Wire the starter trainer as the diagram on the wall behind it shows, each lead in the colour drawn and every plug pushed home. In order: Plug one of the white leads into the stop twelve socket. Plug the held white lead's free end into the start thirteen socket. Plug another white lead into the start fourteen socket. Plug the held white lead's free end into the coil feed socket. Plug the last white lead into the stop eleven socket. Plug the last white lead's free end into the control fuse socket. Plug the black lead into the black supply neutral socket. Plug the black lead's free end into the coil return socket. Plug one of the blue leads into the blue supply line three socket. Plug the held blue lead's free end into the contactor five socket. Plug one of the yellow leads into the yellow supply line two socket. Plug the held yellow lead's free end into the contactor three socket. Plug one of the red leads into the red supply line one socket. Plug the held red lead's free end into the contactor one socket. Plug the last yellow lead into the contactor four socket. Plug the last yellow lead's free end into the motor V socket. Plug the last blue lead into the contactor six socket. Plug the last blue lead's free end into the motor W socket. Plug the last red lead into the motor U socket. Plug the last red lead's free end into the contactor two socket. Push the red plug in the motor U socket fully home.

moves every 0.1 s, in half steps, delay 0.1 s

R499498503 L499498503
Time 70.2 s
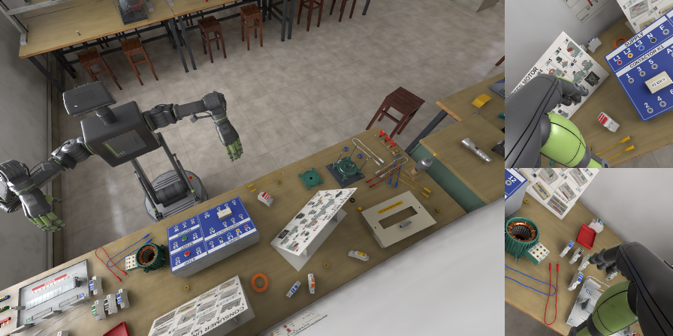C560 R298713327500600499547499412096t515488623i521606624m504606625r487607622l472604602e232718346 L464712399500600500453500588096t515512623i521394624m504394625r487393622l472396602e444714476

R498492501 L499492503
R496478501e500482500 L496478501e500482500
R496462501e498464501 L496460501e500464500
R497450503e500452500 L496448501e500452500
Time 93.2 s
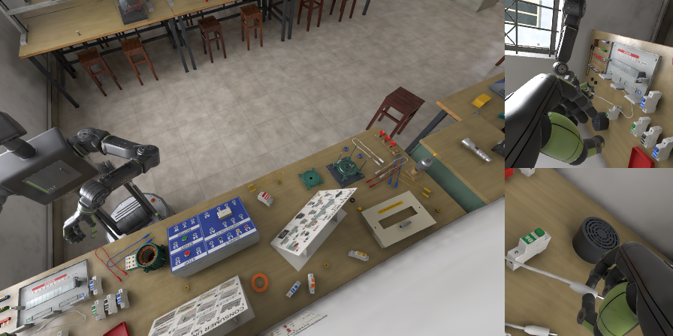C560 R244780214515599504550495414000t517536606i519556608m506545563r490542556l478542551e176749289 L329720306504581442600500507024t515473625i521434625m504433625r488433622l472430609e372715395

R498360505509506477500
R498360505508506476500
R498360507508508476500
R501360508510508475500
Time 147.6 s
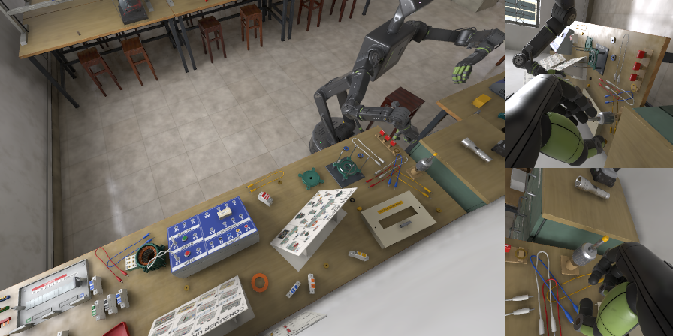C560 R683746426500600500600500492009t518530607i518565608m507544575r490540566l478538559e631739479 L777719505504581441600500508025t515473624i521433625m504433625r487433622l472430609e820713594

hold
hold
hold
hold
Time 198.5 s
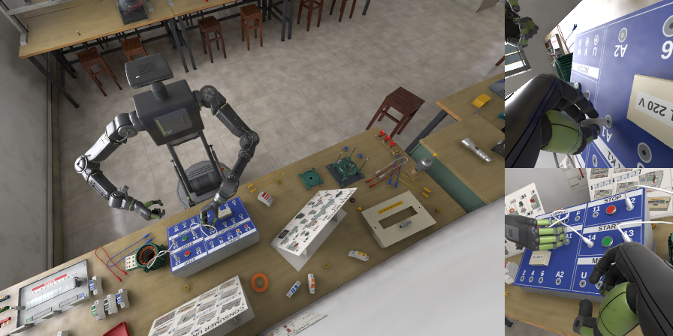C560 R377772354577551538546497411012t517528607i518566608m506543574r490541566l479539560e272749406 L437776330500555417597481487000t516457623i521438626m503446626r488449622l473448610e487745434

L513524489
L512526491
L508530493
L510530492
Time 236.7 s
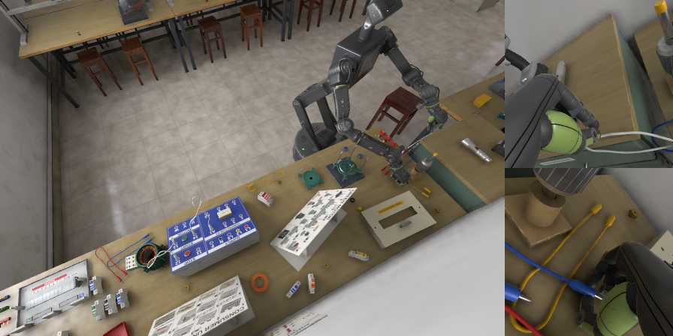C560 R701814402501600500576499435001t517534606i519558608m506543575r490541566l479539560e622756463 L748766459512598486436518575000t514462625i517450625m506456574r490460566l479461559e745751554

Rt501504498i501496498m500500497r500500497l500500497
Rm500500497
Rt501506498i501495498m500500497r500500497l501500497
Rm500500497r500500497l501501498
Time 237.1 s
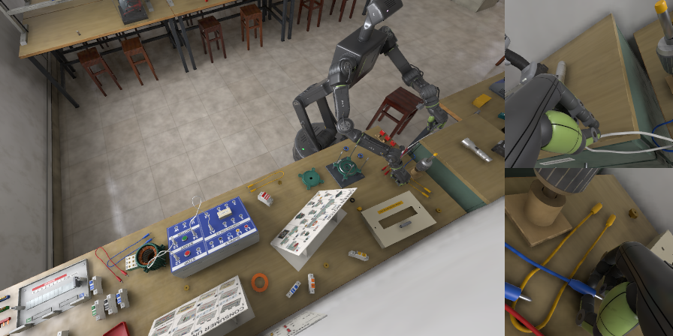C560 R701814402500600500576500435000t518535605i519557607m506543571r490540563l479539557e622756463 L748766459512598486436518575000t514461625i517450625m506456574r490460566l479461559e745751554

Rt500505498m500500497l501501498
Rm500500497r500500497l500500498
Rt500505498m500500497l500500498
hold
Ri500495498m500500497r500501497l500501498
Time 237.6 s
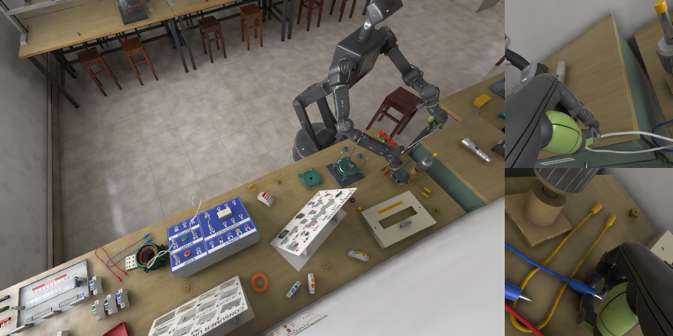C560 R701814402500600500576500435000t518535605i519557607m506543567r490540559l479540553e622756463 L748766459512598486436518575000t514461625i517450625m506456574r490460566l479461559e745751554

hold
hold
R496496501t501508496i501492497m500501498r499501499l500501499
R494484500t501509495i501491496 Lt501497499
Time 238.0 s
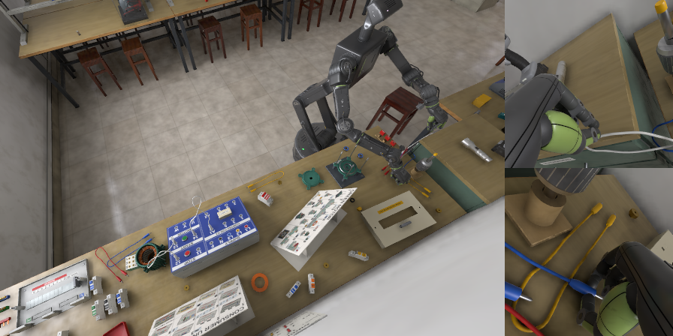C560 R701814402500600500576500435000t517535605i519557607m506544564r490541557l479541552e622756463 L748766459512598486436518575000t514461625i517450625m506456574r490460566l479461559e745751554

R492476495500502500500t501510496i502490496m500501499r500502499
R489472493499504498500t501510495
R482478492500506500500 Lt501496499i500498500
R479484491500506500500
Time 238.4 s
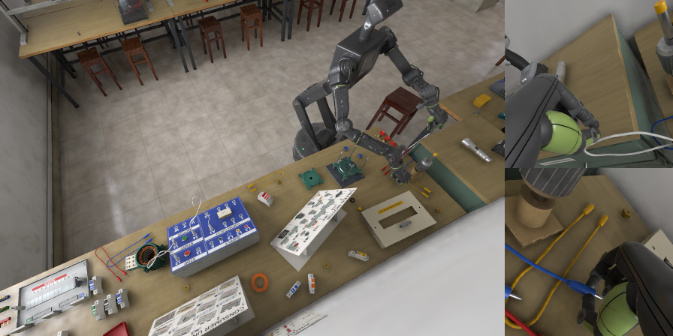C560 R698810400500600500574500433000t517536605i520556608m506545563r490543556l478542551e619755462 L748766459512598486436518575000t514462625i517450625m506456574r490460566l479461559e745751554

R478486487500506500500
R474488488500508500500
R468490484500510500500
R468492482500510500500
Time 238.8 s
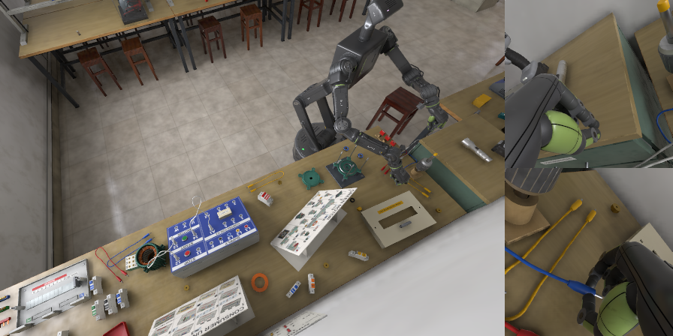C560 R695807398501600500571500429000t517536605i520556608m506545563r490543556l478542551e617754462 L749766460511598486436518575000t514461625i518450625m506456574r490460566l479461559e745751555

R464494479500508500500
R462494478500508500500
R470504488503508501500
R478512493t502510496i501490494r499500500
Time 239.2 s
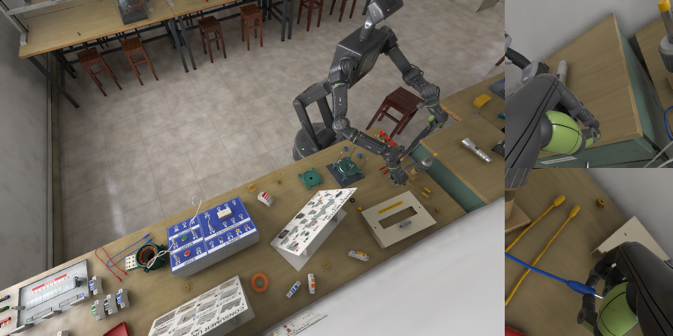C560 R690804395501600499567499426000t517536605i520556608m506545563r490543556l478542551e614753461 L749766460511598485436518575000t514461625i518450625m506456574r490460566l479461559e745751554

R483512496
R486512497501500502500
R487512499
hold
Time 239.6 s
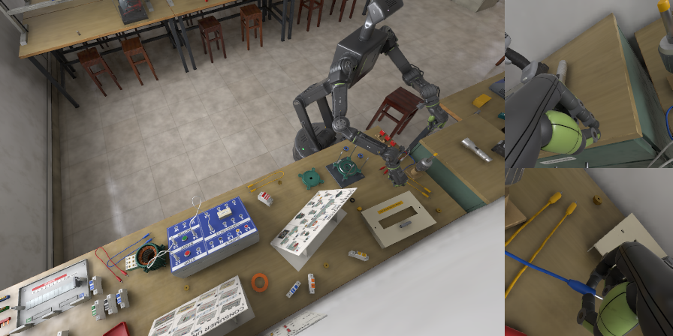C560 R690804394501600499567498426000t517536606i519556608m506545563r490543556l478542551e614753461 L748766460511598486436518575000t514461625i518450625m506456574r490460566l479461559e744751554

hold
hold
hold
Lt501497499
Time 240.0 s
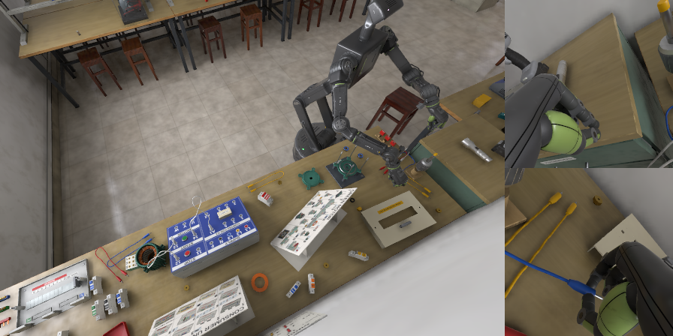C560 R690804394501600499567498426000t517536606i519556608m506545563r490543556l478542551e614753461 L748766460511598486436518575000t514461625i518450625m506456574r490460566l479461559e744750554

hold
hold
Lt501496499
Lr500500499
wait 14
Lt501497499
hold
hold
Rt502509496i502489493 Li500498500
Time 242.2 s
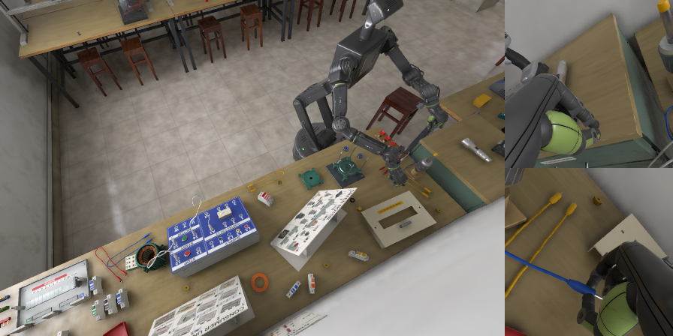C560 R690804394501600499567498426000t517536606i519556608m506545563r490543556l478542551e614753461 L748766460511598486436518575000t514462625i518450625m506456574r490460565l479461559e744750554

Lt501496499m500500499l500500499
hold
hold
hold
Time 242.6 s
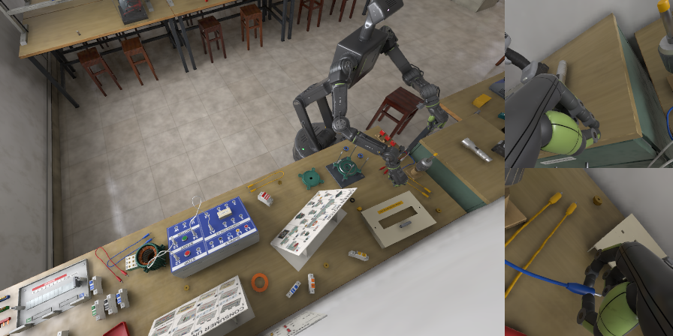C560 R690804394501600499567498426000t517536606i523555608m506545563r490543556l478542551e614753461 L748766460511598486436518575000t514462625i518451625m506456573r490460565l479461558e744750554

hold
hold
hold
Rt503509496
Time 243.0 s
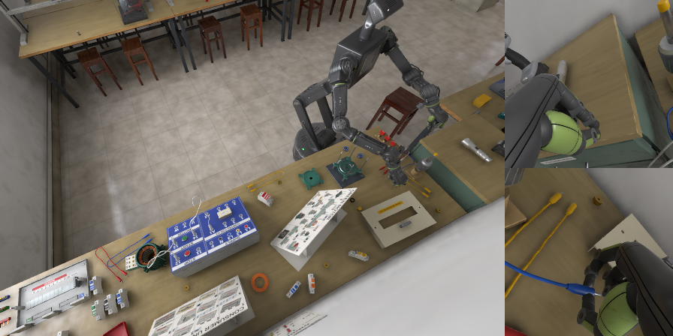C560 R690804394501600499567498426000t517536606i523555608m506545563r490543556l478542551e614753461 L748766460511598486436518575000t514462625i518451625m506456573r490460565l479461558e744750554

hold
hold
hold
hold
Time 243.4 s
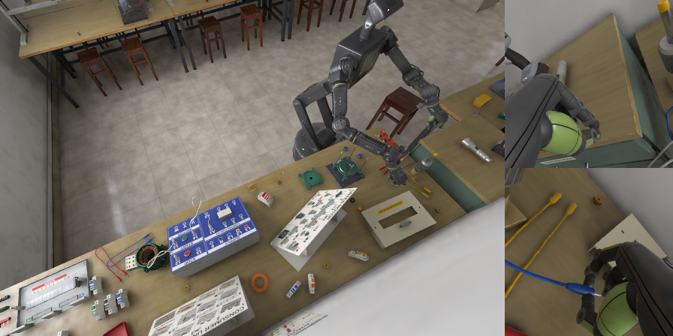C560 R690804394501600499567498426000t518536606i523555608m506545563r490543556l478542551e614753461 L748766460511598486436518575000t514462625i518451625m506456573r490460565l479461558e744750554

hold
Rt503510496i498489492
hold
hold
hold
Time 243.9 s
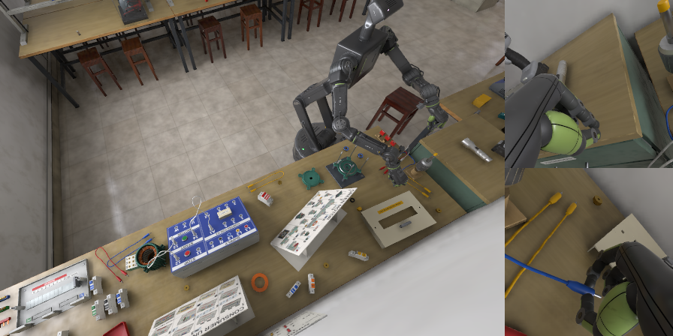C560 R690804394501600499567498426000t518535606i521555607m506545563r490543556l478542551e614753461 L748766460511598486436518575000t514462625i518451625m506456573r490460565l479461558e744750554

Rt503510495i500490493 Li500497500
hold
hold
Ri501491494
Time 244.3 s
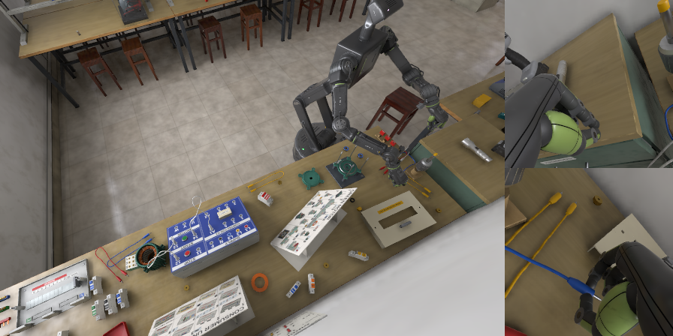C560 R690804394501600499567498426000t520535606i520555607m506545563r490543556l478542551e614753461 L748766460511598486436518575000t514462625i518450625m506456573r490460565l479461558e744750554

hold
hold
R496510506503498501500
R509504514503494501500
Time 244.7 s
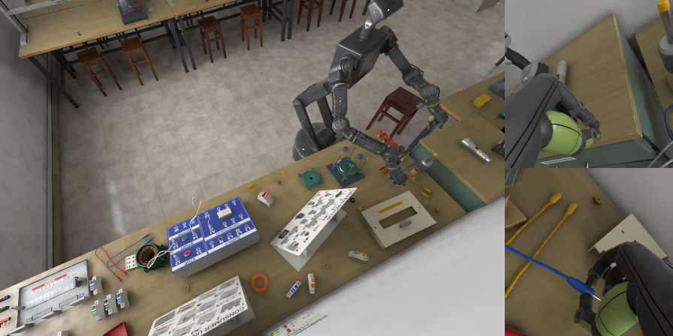C560 R690804395501600499567499426000t520535606i521555607m506545563r490543556l478542551e614753461 L748766460511598486436518575000t514462625i518450625m506456573r490460565l479461558e744750554

R522500519501492502500
R531498520501490502500
R530498517
hold
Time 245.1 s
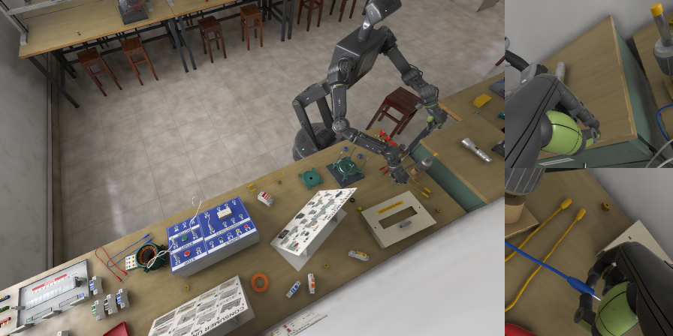C560 R694804397500600500571500430000t520535606i521555607m506545563r490543556l478542551e617753461 L747766459512598486436518575000t514462625i518450625m506456573r490460565l479461558e744751554

hold
hold
hold
hold
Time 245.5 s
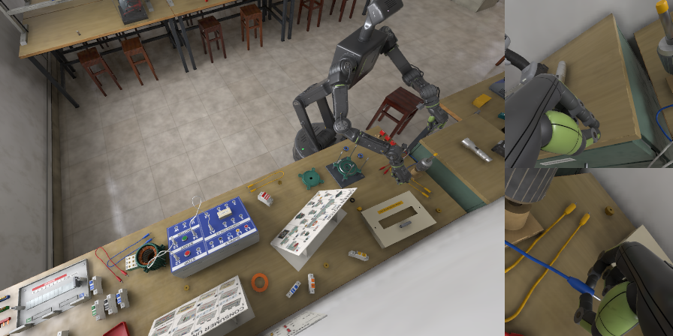C560 R695804398500600500571500430000t520535606i521555607m506545563r490543556l478542551e617753461 L748765459512598486436518575000t514462625i518450625m506456573r490460565l479461558e745751555

hold
R501500504
hold
hold
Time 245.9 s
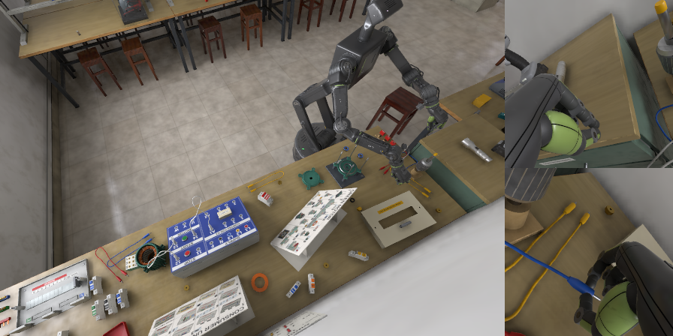C560 R695804398500600500571500430000t520535606i521555607m506545563r490543556l478542551e617753461 L748766459512598486436518575000t514462625i518450625m506456573r490460565l479461558e745751555

hold
R499496503
hold
Re499488492
Re494474485
Re492468484 Lt501497498
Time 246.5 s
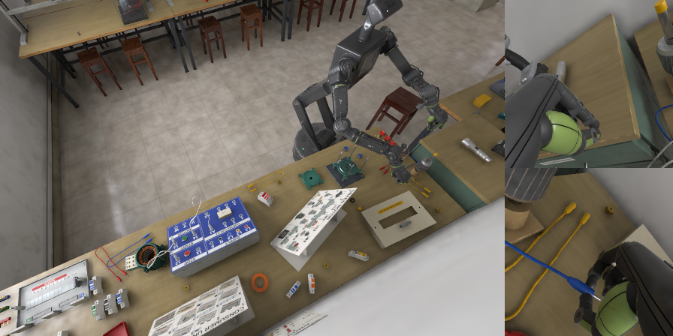C560 R695804398500600500571500430000t520535606i521555607m506545563r490543556l478542551e616751460 L748766459512598486436518575000t514462625i518450625m506456573r490460565l479461558e745751554

Re494468485
Re497470486 Li500498500
Re499468485 Lt501494498i501500499m500500499r500500499l500500499
Re499468487 Lm500500497r500500498l500499498
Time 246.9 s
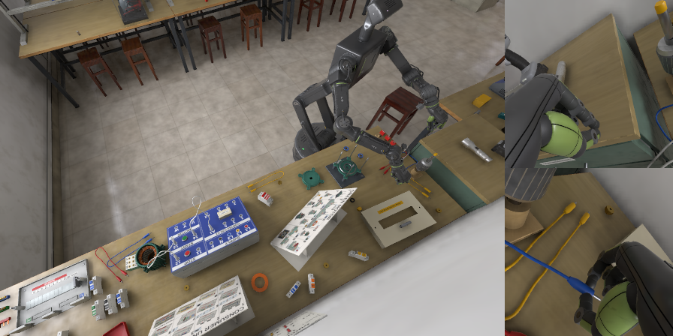C560 R695804398500600500571500430000t520535606i521555607m506545563r490543556l478542551e614744456 L748766459512598486436518575000t514462624i518451625m506456573r490460565l479461558e745751555

Re501468487 Lm500500497r500500497
Re504470488 Li500499500m500500497l500499498
Re503476492 Lr500499498
R499496503t500511494i500491495 Lt501495499
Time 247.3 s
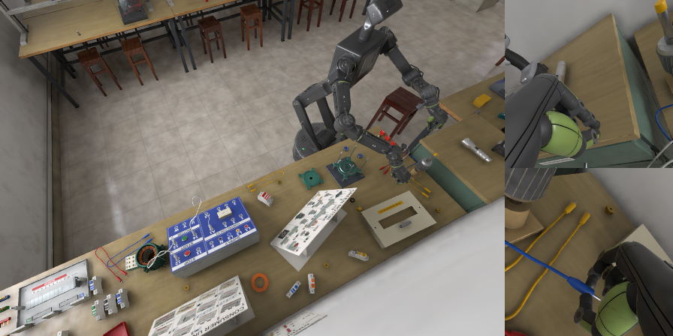C560 R695804398500600500571500430000t520535606i521555607m506545563r490543556l478542551e614737454 L748766459512598486436518575000t514462624i519451625m506456569r490460562l478460556e745751554

Li500498500
Li500498500
Li500498500
Lt501496498i500498500
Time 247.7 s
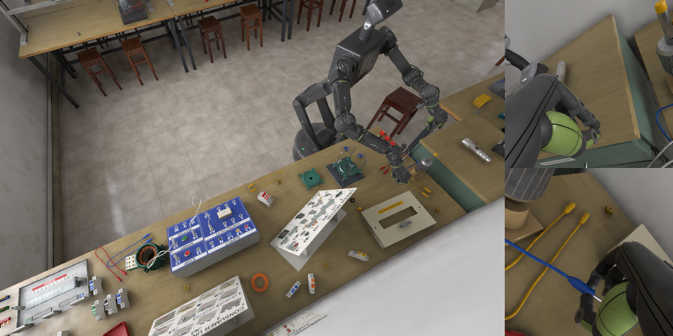C560 R695804398500600500571500430000t519535606i519555607m506545563r490543556l478542551e614737454 L748766459512598486436518575000t514462624i519451625m506456569r490459561l478460555e745751555

Li500498500
Li500498500
L500502511498500501500
L494522541489500504500t500501500i500493501m500500502r500500501l501501501
L489546568482498509500t500510500i499484502m500500504r500501503l500500502
L489560577478498510500t500515500i498477502m500500505r500501505l500500502
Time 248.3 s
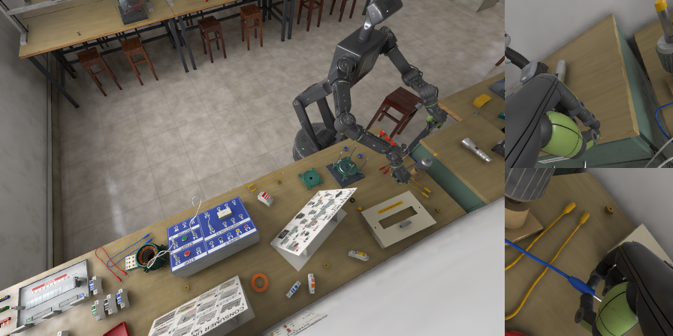C560 R695804398500600500571500430000t519535606i519555607m506545563r490543556l478542551e614737454 L747769464510598481436521574000t513463623i519450625m506456570r490459562l479460556e747759563

L489568568476498511500i497480501r500501503l500500502
L493578554478498510500t501507501i498492499r500500502
L495584543478498510500t501501501l500500501e488550586
L499588530478498510500l500500501
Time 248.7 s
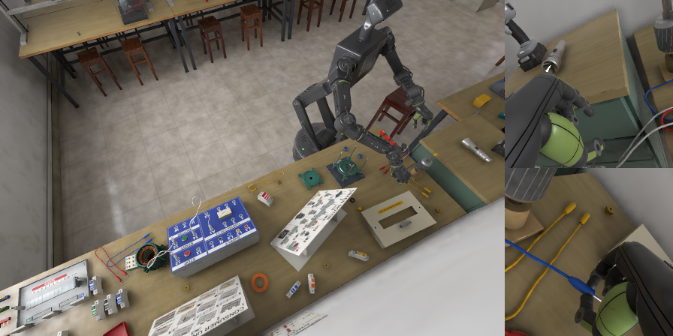C560 R695804398500600500571500430000t519535606i519555607m506545563r490543556l478542551e614737454 L745785476504594465433528568019t514477624i516429627m506456574r490460566l479460558e745772584

L501592521480498510500t500498500i499501499
L502594510480498510500
L502584506481498507500i499500500l501501501e468528534
L501550504t500499500e483514517
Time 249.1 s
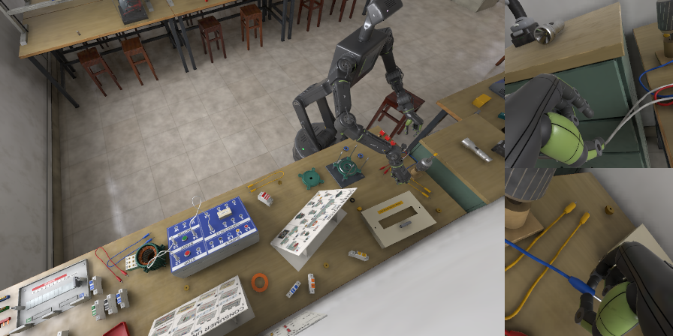C560 R695804398500600500571500430000t519535606i519555607m506545563r490543556l478542551e614737454 L745805479498587452430533563016t514475624i515431625m506456574r490460566l478460559e738780595

Lt501499500e495504504
hold
L501498502
hold
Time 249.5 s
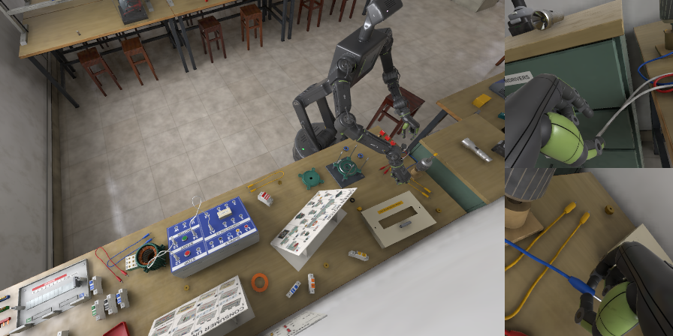C560 R695804398500600500571500430000t519535606i519555607m506545563r490543556l478542551e614737454 L745809479498586449429535561016t515474624i515431626m506456574r490460566l479461560e738781596

hold
L500510494t500499500
L500522483
L500528478
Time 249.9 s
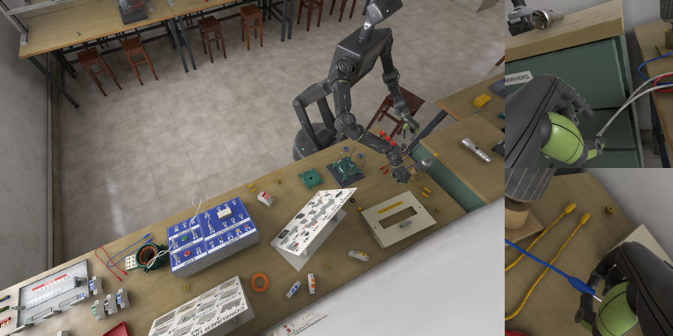C560 R695804398500600500571500430000t519535606i519555607m506545563r490543556l478542551e614737454 L745811478498586449429535561015t515474624i515431626m506456574r490460566l479461560e736781594

Rt500511495 L503526480
L501526480
L501526480
L501526480
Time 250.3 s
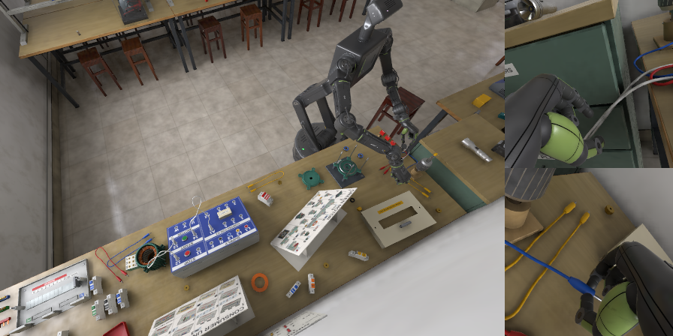C560 R695804398500600500571500430000t519535606i519556607m506545563r490543556l478542551e614737454 L745817473498586449429535562015t515473624i515431626m506456574r490460566l479461560e733782589

L502524482
L501514491
L499504498
hold
